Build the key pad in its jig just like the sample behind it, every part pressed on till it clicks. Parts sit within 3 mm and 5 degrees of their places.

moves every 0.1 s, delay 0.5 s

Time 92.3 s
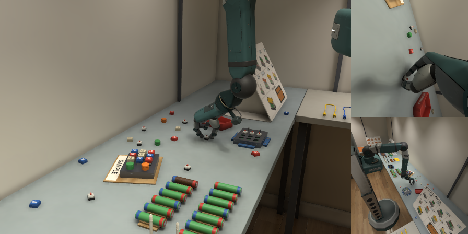C518 R527602510511591540404500526005t515532624i515562625m506543574e547465487

R500501500t501503499i501497499m500500497
hold
R500492500
R502481500m500500499
R511472500500502500500
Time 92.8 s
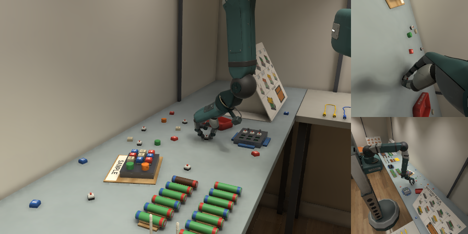C518 R527602510511591540403500526003t515534624i516560625m506543572e547464487

R523469500500505500500
R538477500500508500500
R548488499500510500500
R549497500500510500500
R543503500500510500500
R533510500500508500500
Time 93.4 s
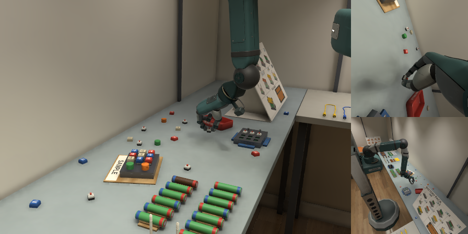C518 R531592510512591540404500529002t515534624i516560625m506544571e550454488

R523515501500505499500
R512516501500503499500
R504514501
R501508500
R501503500
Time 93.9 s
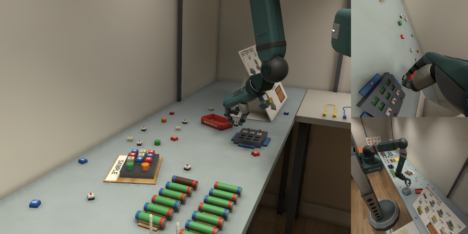C518 R554590509518591537411499545002t515534624i516560625m506544571e560455496

hold
hold
R499501500501499500500
R499503499502498499500
R500504499
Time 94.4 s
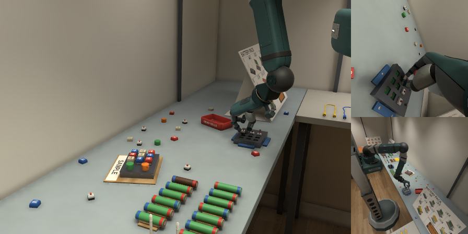C518 R557596509519591536412500547002t515534624i516560625m506544571e562461499

R500503500
hold
Rt500502500i500498500
Rt500501500i500499500
Rt500499500i500501500
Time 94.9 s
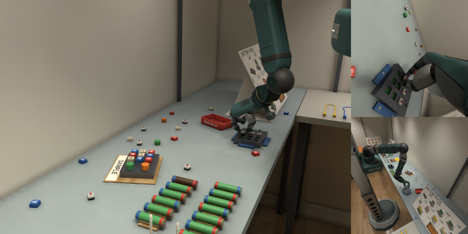C518 R557597509519590538411500545002t515534624i516560625m506544571e561463499

Rt500497500i500503500
Rt500495500i500505500
hold
Rt500497500i499503500m500500502
Rt500498500i499502500
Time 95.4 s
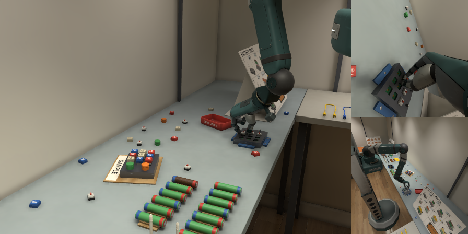C518 R557597509519590538411500545004t515533624i516561626m506543571e561463499

Rm500500502
Rm500500502
hold
hold
R500499500
R500492500499502502500
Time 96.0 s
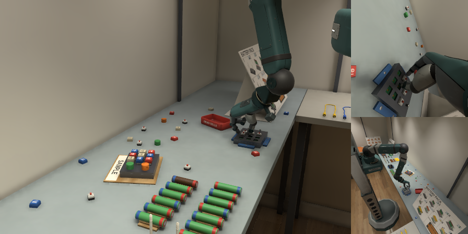C518 R557597509519590538411500545012t515528624i515566626m507543574e561463499

R499486502498505504500
R497487505496512510500
R496494508494519516500
R496499509494520518500
R496501509495517516500
R497500505497510509500
R499500501499503503500
